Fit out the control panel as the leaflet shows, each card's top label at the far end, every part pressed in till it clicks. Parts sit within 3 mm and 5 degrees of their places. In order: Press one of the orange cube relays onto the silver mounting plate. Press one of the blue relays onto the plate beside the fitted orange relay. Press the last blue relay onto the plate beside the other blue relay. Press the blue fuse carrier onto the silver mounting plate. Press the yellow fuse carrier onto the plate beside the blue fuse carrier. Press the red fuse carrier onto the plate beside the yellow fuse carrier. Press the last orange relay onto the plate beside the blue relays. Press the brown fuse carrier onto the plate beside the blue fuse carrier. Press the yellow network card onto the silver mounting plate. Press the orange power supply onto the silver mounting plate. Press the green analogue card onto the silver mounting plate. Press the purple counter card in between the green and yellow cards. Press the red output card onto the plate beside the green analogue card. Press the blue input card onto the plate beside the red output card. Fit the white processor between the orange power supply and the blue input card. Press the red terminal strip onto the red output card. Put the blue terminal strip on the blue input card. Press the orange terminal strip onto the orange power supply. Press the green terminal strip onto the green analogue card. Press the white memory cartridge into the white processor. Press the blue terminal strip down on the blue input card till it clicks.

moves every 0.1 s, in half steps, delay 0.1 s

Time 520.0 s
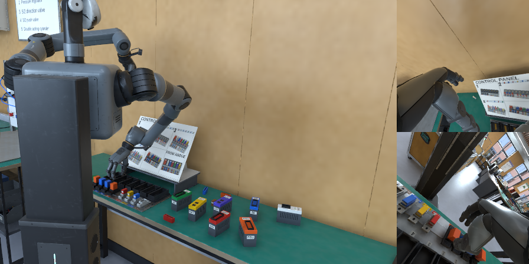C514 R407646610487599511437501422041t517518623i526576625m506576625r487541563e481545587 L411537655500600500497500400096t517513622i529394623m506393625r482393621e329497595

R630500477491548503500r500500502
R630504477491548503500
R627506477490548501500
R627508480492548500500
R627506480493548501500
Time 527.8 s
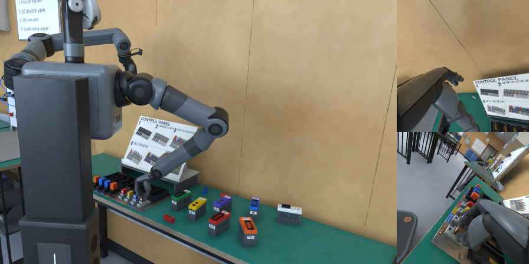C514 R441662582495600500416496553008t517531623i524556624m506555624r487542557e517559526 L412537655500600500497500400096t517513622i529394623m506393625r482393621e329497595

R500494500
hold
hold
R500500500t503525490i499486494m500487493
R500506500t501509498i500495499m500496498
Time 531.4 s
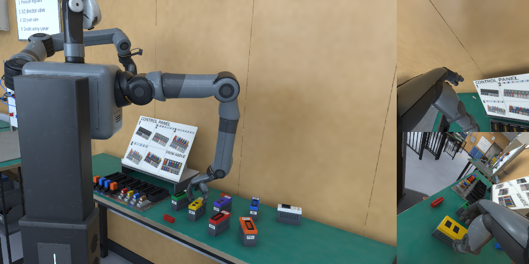C514 R505655563500600500413500549044t517516623i526576625m506577624r487540567e523527520 L412537655500600500497500400096t517513622i529394623m506393625r482393621e329497595

R500510500t500504500i499494500m500495500
Rt500504500i499494500m500495500
Rt500504500i500499500m500495500
Rt500505499i500496499m500498499
Rt502519496i499489497m500492497r500500498
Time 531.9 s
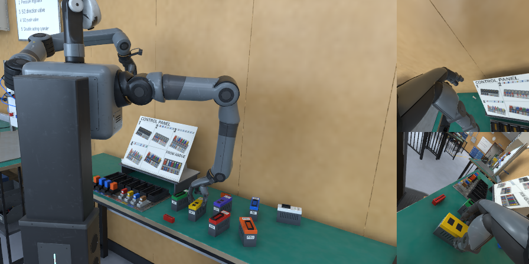C514 R505658563500600500413500549033t517521623i526569625m506570625r487540567e523529520 L412537655500600500497500400096t517513622i529394623m506393625r482393621e329497595

Rt503532490i499483495m500486494r500500497
R500498500t504535488i498481494m500484494
R497492500t504535487i498479493m500483493r500500497
R497480500r500500497
R496458504r500500497
R490436510r500500497
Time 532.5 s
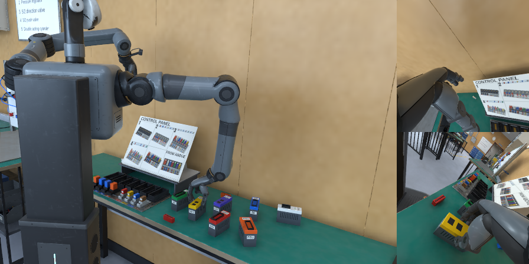C514 R505655563500600500413500549030t516523623i525569625m506569624r487540562e523525520 L412537655500600500497500400096t517513622i529394623m506393625r482393621e329497595

R475418520500502500500
R459410533500504500500r500501497
R439420552
R423440564499504501500
R411466575499506501500r500501499
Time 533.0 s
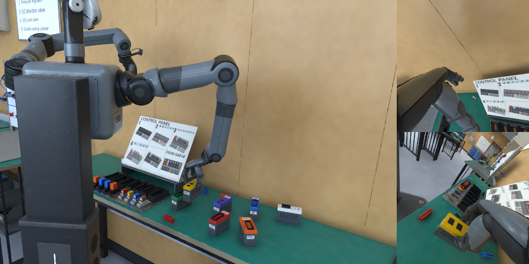C514 R497636571501600500414501551030t516523623i525569625m506569624r487541558e520511519 L412537655500600500497500400096t517513622i529394623m506393625r482393621e329497595

R404488579
R404506582501504501500e513566537
R405518583500506500500
R408530578500506500500
R417540567500506500500
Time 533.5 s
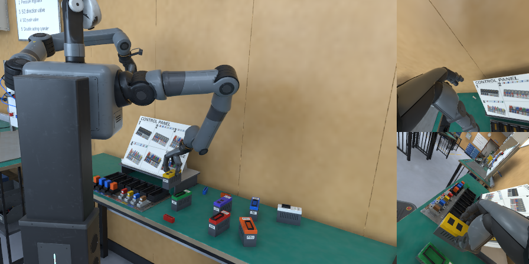C514 R469635594501600500417501555030t516523623i525569625m506569624r487542557e522527532 L412537655500600500497500400096t517513622i529394623m506393625r482393621e329497595

R437544550
R458542534
R478532515500502500500
R493520504
R499508499
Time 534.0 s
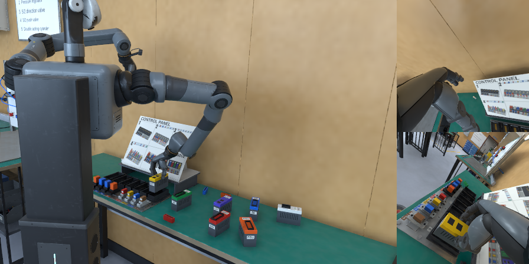C514 R457645604500600499418501557030t516523623i525569625m506569624r487542557e519537544 L412538655500600500497500400096t517513622i529394623m506393625r482393621e329497595

R499502499
hold
hold
hold
hold
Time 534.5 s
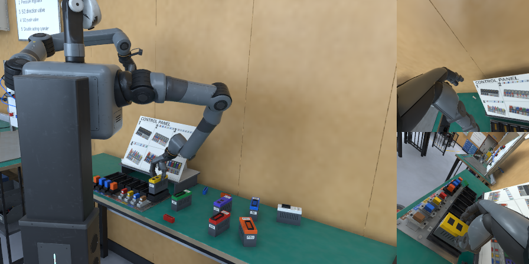C514 R456647604500600500418501558030t516523623i525569625m506569624r487542557e519538544 L412538655500600500497500400096t517513622i529394623m506393625r482393621e329497595

R501500501500502503500
R503504506
R501506504
R499508501
R500512500
